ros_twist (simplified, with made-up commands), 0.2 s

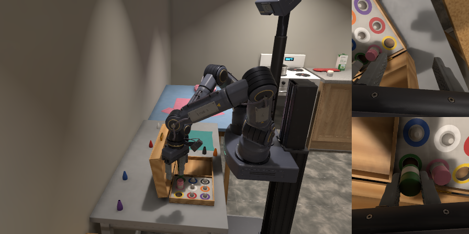R 395 204 76, 0 -1 -100, -26 97 -1, 28. L 400 380 186, 1 -1 -100, 57 82 -1, 70. Base. Camera 311 1249 783, 9 -92 -38, -99 -10 0

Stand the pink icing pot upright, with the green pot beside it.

right_twist: {linear: {x: -0.002, y: -0.001, z: -0.011}, angular: {x: 0.00, y: 0.00, z: 0.00}}
right_gripper: {position: 0.022}
left_twist: {linear: {x: -0.001, y: 0.001, z: -0.007}, angular: {x: 0.03, y: 0.01, z: 0.00}}
left_gripper: {position: 0.070}
cmd_vel: {linear: {x: 0.000, y: 0.000}, angular: {z: 0.00}}
